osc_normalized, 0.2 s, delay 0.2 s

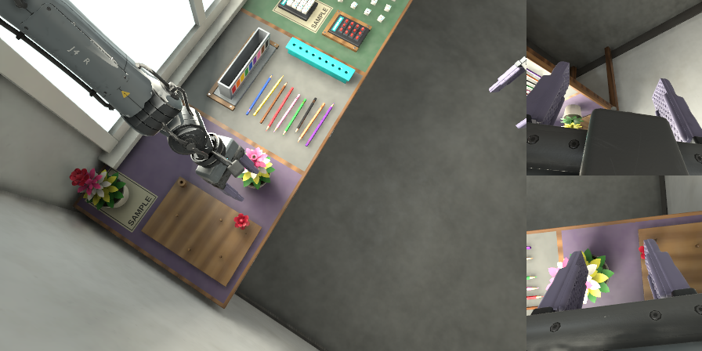R 296 -394 221, 44 32 -84, 59 -81 0, 62. L 414 218 287, 11 -32 -94, 97 -15 17, 94. Base. Camera 481 -441 957, -24 12 -96, 44 90 1

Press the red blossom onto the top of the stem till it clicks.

[0.091, -0.081, -0.248, 0.003, 0.001, 0.063, -0.33, 0.000, 0.000, 0.000, 0.000, 0.000, 0.000, -1.00, 0.000, 0.000, 0.000]
